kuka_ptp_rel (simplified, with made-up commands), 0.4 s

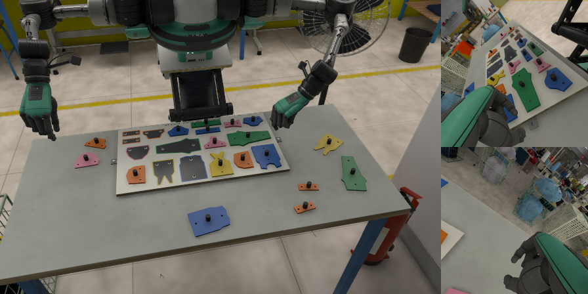R joints 107 101 -92 116 77 -60 23, 465 -450 175, 0 0 -100, 100 -8 0, 13, tips 15 27 125, 15 66 125, 7 44 74, -10 40 66, -21 39 60. L joints 96 78 -102 113 117 -55 -65, 420 236 57, 1 0 -100, -8 100 0, 13, tips 15 -27 125, 15 -67 125, 7 -43 74, -10 -40 66, -22 -39 59. Torso joints 199. Base. Camera 1261 -135 783, -72 14 -68, 19 98 0

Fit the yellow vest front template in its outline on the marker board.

L: PTP_REL {A1 -2.92, A2 1.59, A3 3.99, A4 -17.53, A5 7.81, A6 -9.24, A7 -15.01}
